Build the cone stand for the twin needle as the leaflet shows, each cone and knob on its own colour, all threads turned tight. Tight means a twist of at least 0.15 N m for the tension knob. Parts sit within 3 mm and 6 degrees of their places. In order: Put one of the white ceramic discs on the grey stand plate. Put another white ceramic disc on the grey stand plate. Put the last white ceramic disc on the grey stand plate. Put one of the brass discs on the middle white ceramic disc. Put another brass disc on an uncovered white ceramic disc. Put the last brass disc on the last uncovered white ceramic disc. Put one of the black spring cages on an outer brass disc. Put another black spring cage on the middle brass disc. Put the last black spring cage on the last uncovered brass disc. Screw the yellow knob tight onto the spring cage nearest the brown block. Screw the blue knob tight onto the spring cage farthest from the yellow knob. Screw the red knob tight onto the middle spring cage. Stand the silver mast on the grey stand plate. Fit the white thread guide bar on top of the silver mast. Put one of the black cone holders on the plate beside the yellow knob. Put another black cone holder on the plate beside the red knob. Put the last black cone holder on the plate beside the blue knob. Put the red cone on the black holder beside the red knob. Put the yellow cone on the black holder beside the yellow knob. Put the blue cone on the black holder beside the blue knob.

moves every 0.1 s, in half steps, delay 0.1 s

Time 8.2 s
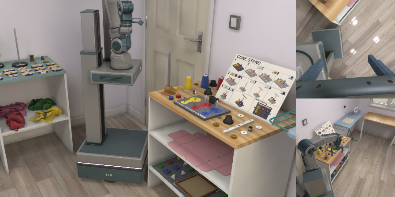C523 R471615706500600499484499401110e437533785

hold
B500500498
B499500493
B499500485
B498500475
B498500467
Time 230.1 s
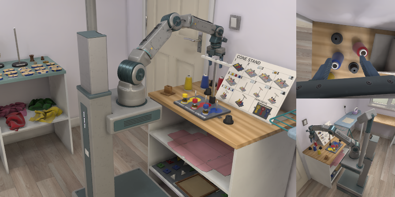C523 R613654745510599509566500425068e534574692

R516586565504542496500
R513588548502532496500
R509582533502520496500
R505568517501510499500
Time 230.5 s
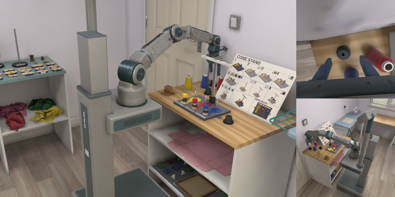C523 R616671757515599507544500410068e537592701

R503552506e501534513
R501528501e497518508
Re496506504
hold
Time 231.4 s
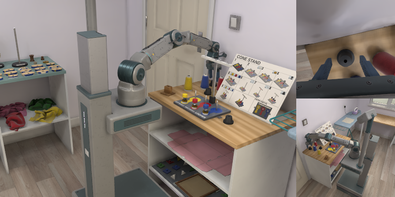C523 R616681759516598507542500409068e538601704

R500540500
R500524500
R500514500
R500504500
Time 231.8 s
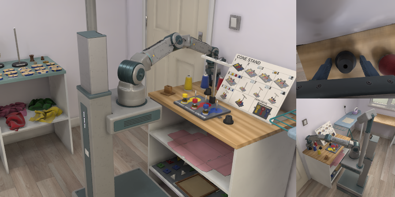C523 R616689759515599507542500409068e539605705

hold
R500500500500500500460
R500500500500500500460
R500500500500500500460
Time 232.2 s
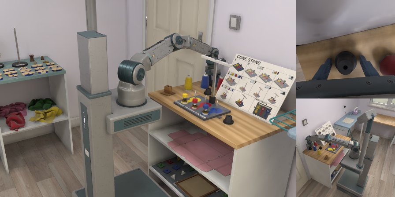C523 R616690759515599507542500409063e539605705

R500498500500500500490
R500498500500500500490
R500498500500500500490
R500500500
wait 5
R500472500
R499442499
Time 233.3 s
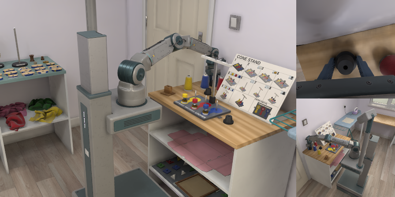C523 R616690759515599507542500409052e539605705

R494410497
R487398490
R474392481
R458398468500498500500
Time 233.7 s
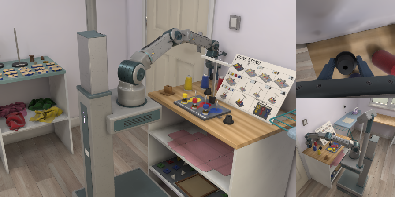C523 R615675758516598508542500409052e537596703

R436422453
R418450440499496501500
R408480430497496500500
R408498424497494500500e426412466
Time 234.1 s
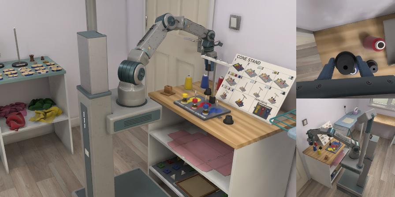C523 R604659750516598508543501410052e525574699

R410508420e434424460
R414510416499496501500e444432453
R420512411499496501500e453438448
R426512408499494501500e460442444
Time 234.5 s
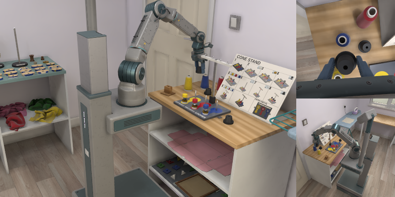C523 R586659734516598508546500411052e511557690

R436512401499494501500e470448440
R449512394499494501500e482456437
R471514386500494500500e497464439
R491516387501494501500
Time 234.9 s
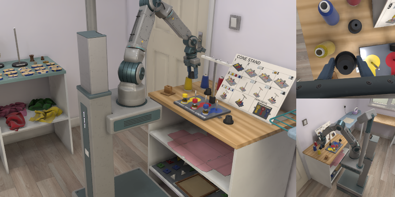C523 R573662715515598508550500413052e505547678

R511518396
R523522411499496501500
R523528437
R516530462
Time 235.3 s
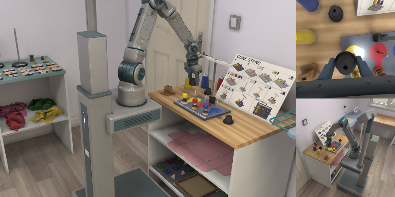C523 R574665694514599509552500415052e509543668

R507522482
hold
hold
hold
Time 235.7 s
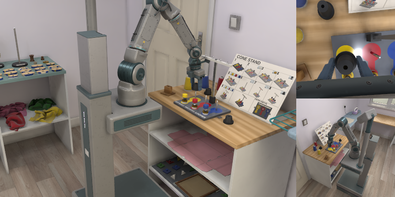C523 R576670688514599509553500415052e513544668

hold
R501502501
R500506503
R500512503
R500516500
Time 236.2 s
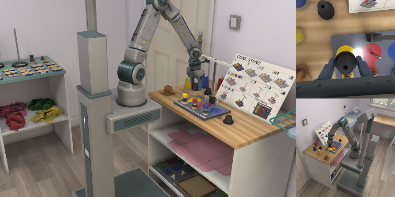C523 R576670689514599509553500415052e514544668

R500532500
R500548500
R500564500
R500564500
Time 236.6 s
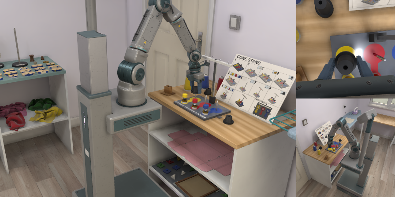C523 R576676689514599509553500415052e518547670

R500548500
R500524500
hold
hold
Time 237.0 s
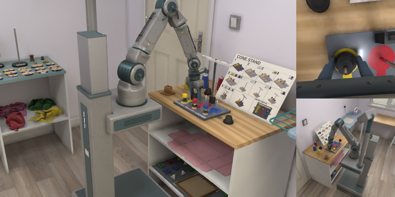C523 R576686689514599509553500415052e526552672

R500500500
hold
hold
R500500500500500500516
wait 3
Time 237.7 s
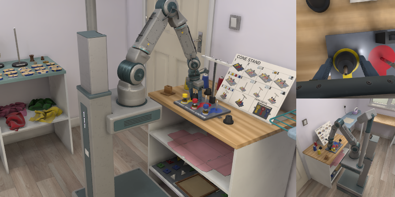C523 R576686689514599509553500415068e526552672

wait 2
R499472499
R497442500
R487412510500504500500
R477404522500510500500
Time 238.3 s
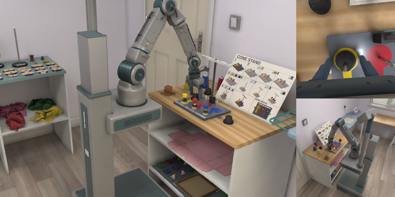C523 R576681689514599509553500415068e522549671

R465418550501522499500
R463444574500534497500
R495478593500546497500e445520569
R537498597500550494500
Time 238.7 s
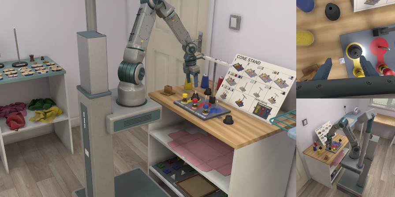C523 R570665697516598508541500409068e505543671

R576510585500550494500
R596508569502546496500
R609510551502546496500
R611518535500546494500
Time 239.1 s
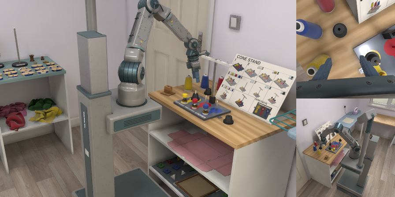C523 R582665715521598501509499400068e504554689

R592540518499540496500
R566560506500530497500
R537564498501518499500
R514554497
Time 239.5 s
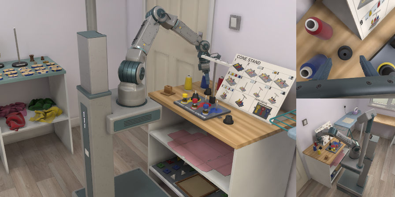C523 R600672720523597495481499402068e514569701

R501530499
hold
hold
hold
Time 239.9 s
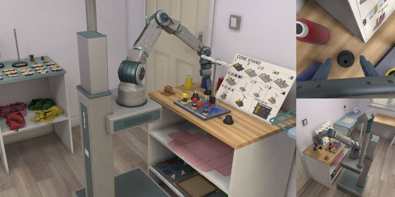C523 R602680719523597494478500402068e518574703

hold
R500520500
R500540500500500497500
R500550500
R500540500
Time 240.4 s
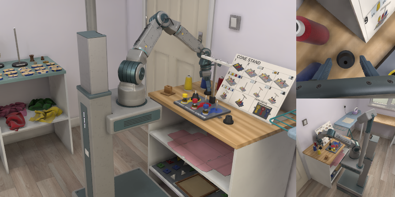C523 R602683719523597495478500402068e519576704

R500526500
R500514500
hold
R500500500
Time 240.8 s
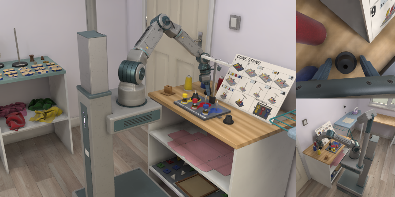C523 R602689720524597495478500402068e520579705

R500500500500500500460
R500500500500500500460
R500500500500500500460
R500500500500500500490
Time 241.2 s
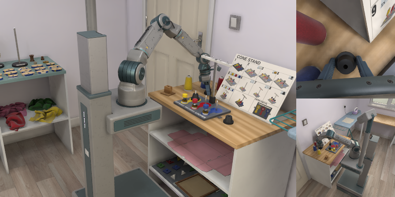C523 R602690720524597495478500402051e520579705

R500500500500500500490
R500500500500500500490
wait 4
R500476500e489490500
R493450498e478474494
R473428495500494500500e461448482
R448426489500488500500e448432472
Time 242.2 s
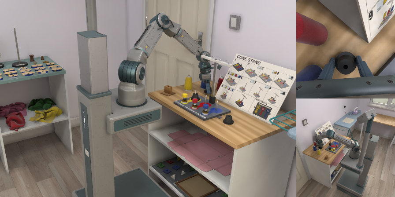C523 R601685720524597495478500402050e518577705

R424436481500482500500
R410450470500476500500
R411464453500470500500
R419470436499464499500
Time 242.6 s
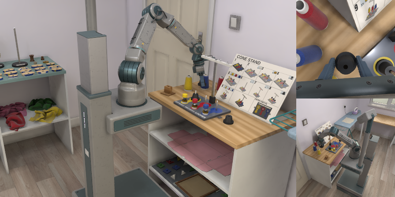C523 R588672716525597498489501401050e507562697

R444472418499462499500
R467472407499460499500
R497474398500460500500
R516478396500460500500
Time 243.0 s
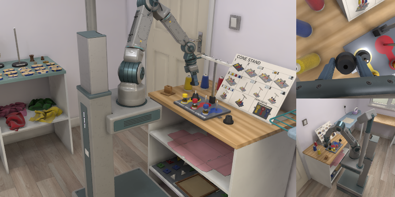C523 R576666701526596504515500401050e502547679

R535486398500462500500
R543494403499464501500
R547506416500468503500
R544516430500474503500
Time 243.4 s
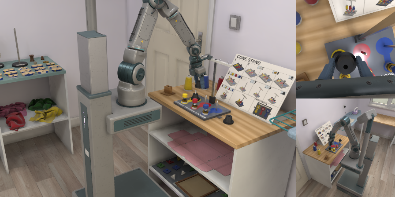C523 R581663680524596510541500409050e511541661

R532526453499482501500
R519530474499490501500
R507522490
R502510496
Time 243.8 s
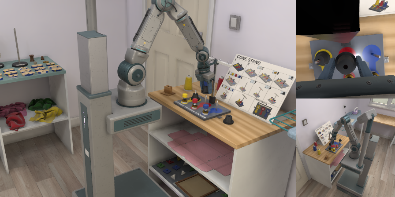C523 R588668670521597513553500415050e521543655

hold
hold
hold
R501504501
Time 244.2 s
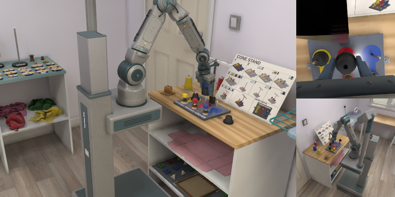C523 R588669669521597513553500415050e522543654

R501508501
R501512501
R500516500
R499532499
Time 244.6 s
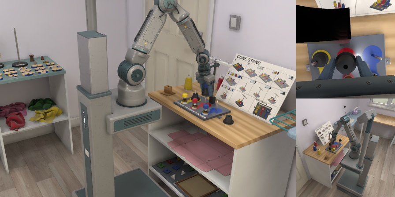C523 R589671670521597513553500415050e523544655

R500548500
R500562500
R500564500
R500548500
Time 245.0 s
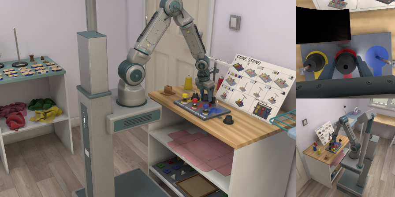C523 R589681670521597513553500415050e530548655

R500526500
hold
hold
hold
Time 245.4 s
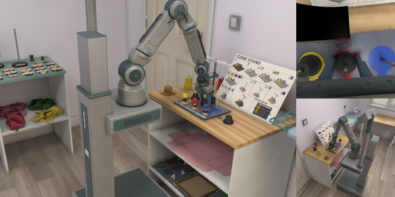C523 R589686670521597513553500415050e536551653

R500500500500500500518
hold
hold
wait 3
R500474500e476486512
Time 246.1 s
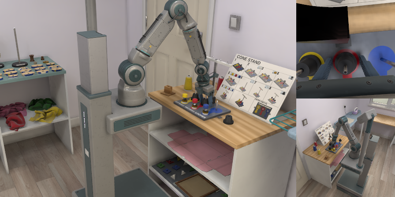C523 R589686670521597513553500415068e536551653

R501446499e452472516
R504418490e432460510
R509410475
R522426445499500501500
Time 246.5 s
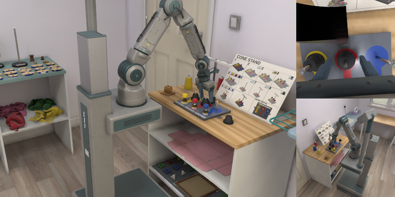C523 R589677669521597513553500415068e528547655

R533452419497500503500
R543482401497500506500
R546496395
R548504394498500504500
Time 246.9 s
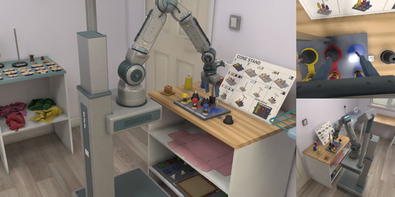C523 R595666655519597512553500415068e524543650

R549506395497500503500
R549510398497500503500
R546518401497500503500
R537536417497500503500e557538473
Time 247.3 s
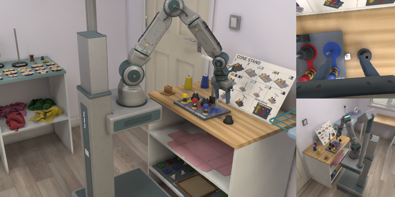C523 R604667634517598510553500415068e533547642

R527554441e556540480
R515558469499500501500
R506548486
R501526499
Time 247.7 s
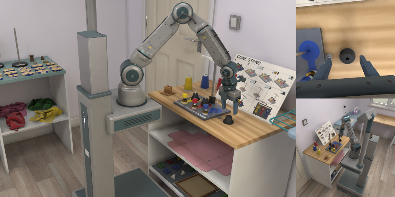C523 R610676621515598509553500415068e544555637

hold
R500500500
hold
hold
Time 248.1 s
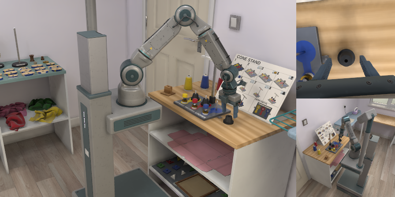C523 R610680620515599509553500415068e546557636

R500522500
R500542500
R500550500
R500540500
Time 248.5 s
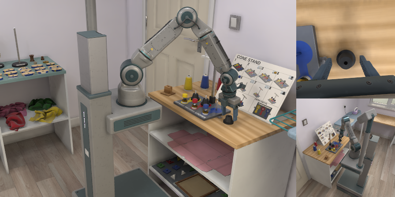C523 R610685620514599509553500415068e548559635

R499524499
R500514500
hold
hold
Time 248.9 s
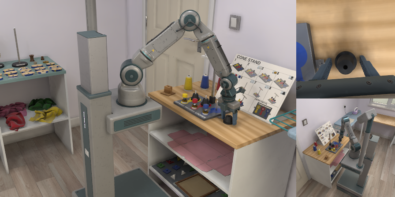C523 R610690620515599509553500415068e551562634

hold
R500500500500500500460
R500500500500500500460
R500500500500500500460
R500500500500500500490
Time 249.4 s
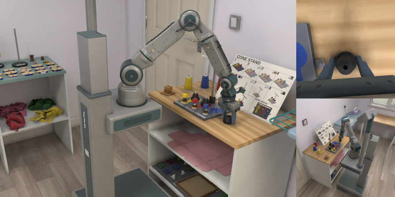C523 R610690620515599509553500415052e551562634

R500500500500500500490
R500500500500500500490
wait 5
R499472501
R497444506
R490418527
R482416553
R471424580
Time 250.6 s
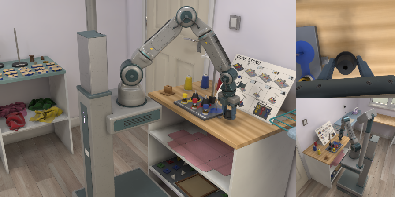C523 R610681622515598509553500415052e546557636

R465438594
R465458600
R470476593
R479502570
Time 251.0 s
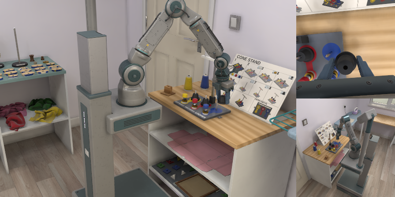C523 R604668640515598509553500415052e533548646

R486518544
R494518520
R498508507
hold
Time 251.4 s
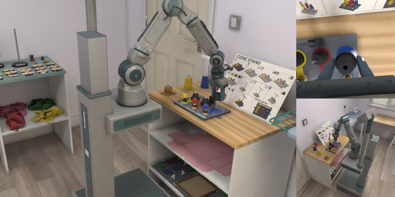C523 R600669650515599509553500415052e531547650

hold
R500504500e503504509
R500508500
R501512501
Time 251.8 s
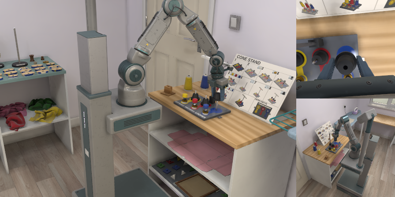C523 R600670650515598509553500415052e531548651

R501516499
R500530500
R500548500
R500562500
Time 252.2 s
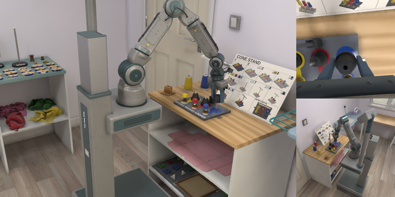C523 R600673650515598509553500415052e534549651

R499566499
R499548499
R500524500
R501506501
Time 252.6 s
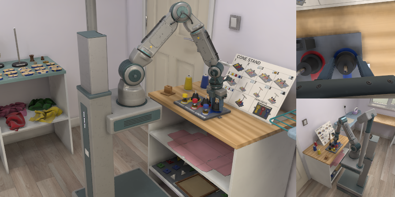C523 R600685650514599509553500415052e542555650

hold
hold
hold
R499500499500500500515
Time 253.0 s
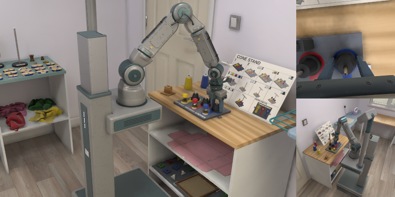C523 R601686650515598509553500415052e542556650

hold
R500500500
hold
hold
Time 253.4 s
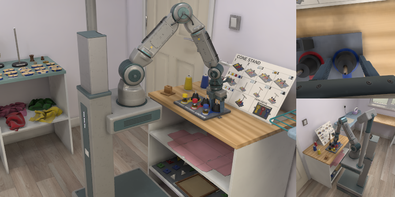C523 R601686650515598509553500415067e542555650

hold
R500472500
R500442500
R500410500
R499396501
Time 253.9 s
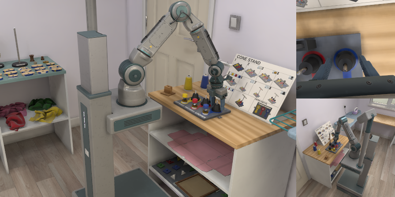C523 R601681650515598509553500415067e539553651

R500384503
R498382504
R497382506
R497382508
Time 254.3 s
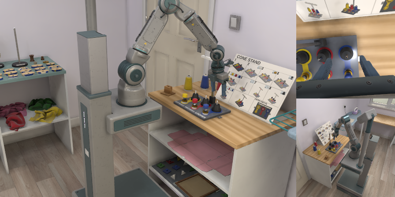C523 R600659651515598509553500415067e525544650

R495382513
R494382517499500501500
R492384524
R489388532
